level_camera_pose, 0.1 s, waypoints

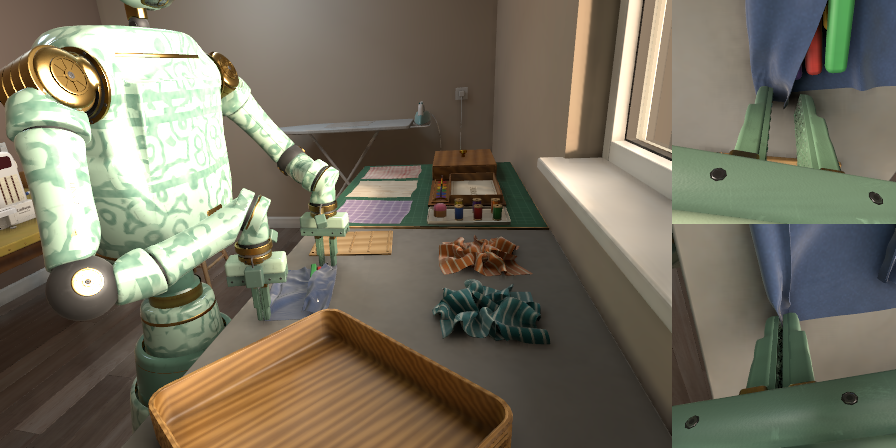R -180 435 758, 0 100 -1, 100 0 1, 2. L -56 437 997, -1 100 0, -96 -1 26, 19. Base. Camera 454, -3 33 95, 100 8 0
R455609440500600499600500501002 L486609499499600500404499526019 B500500500

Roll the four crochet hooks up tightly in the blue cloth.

R455609440500600499600500502000 L486609499500600500403500526014
